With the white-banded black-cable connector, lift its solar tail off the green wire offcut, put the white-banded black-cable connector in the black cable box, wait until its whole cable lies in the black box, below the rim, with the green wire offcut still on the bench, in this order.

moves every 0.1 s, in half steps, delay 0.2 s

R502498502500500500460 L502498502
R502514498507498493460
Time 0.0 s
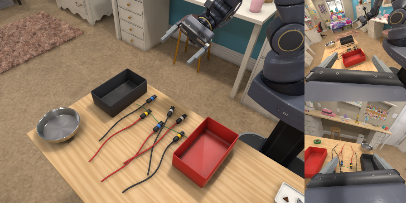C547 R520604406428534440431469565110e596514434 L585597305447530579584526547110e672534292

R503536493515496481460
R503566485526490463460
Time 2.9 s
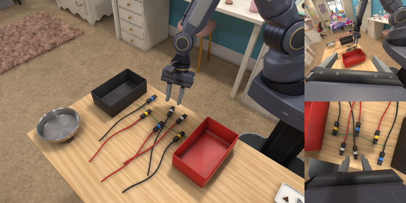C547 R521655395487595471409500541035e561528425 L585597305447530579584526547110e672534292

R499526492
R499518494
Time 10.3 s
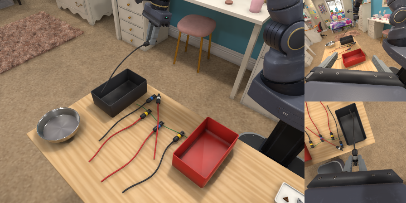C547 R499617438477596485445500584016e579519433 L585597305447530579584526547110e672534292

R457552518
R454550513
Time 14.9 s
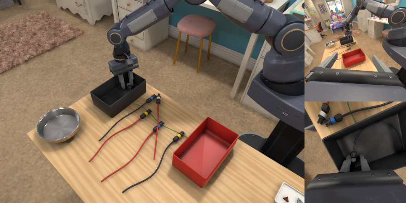C547 R474662428507599488415500448028e537562432 L585597305447531579584526547110e672534292

R504444499
R502426500
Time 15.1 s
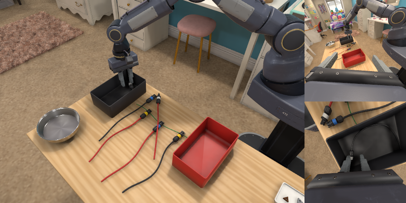C547 R474658427507599488415500448028e538560432 L585597305447531579584526547110e672534292

R506414499
R524408498493504497500
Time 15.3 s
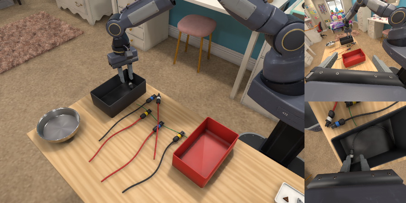C547 R474652427507599488415500448028e539557431 L585597305447531579584526547110e672534292

R542414494488506492500
R550428493486508490500
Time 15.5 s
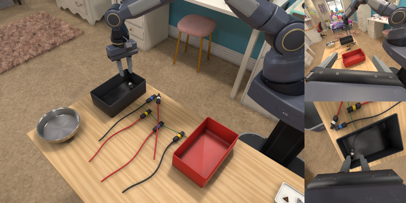C547 R475642427507599488415499448028e541552431 L585597305447530579584526547110e672534292

R547442491486508492500
R537460493489506494500
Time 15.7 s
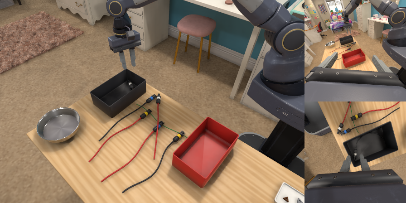C547 R480634427509598483413500450028e545547432 L585597305447530579584526547110e672534292

R524476496493504495500
R512490498
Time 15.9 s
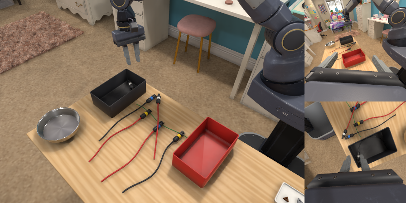C547 R484628426511597478412499453028e549542434 L585597305447530579584526547110e672534292

hold
hold
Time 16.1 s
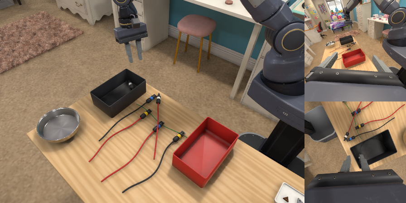C547 R486627425512596476411500454028e551540434 L585597305447531579584526547110e672534292

R513500493500508500495
R526504485502516502500
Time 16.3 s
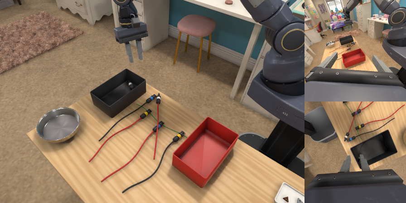C547 R486627425513596476411500454028e551540434 L585597305447531579584526547110e672534292

R544508473504528501500
R556510465504538501500
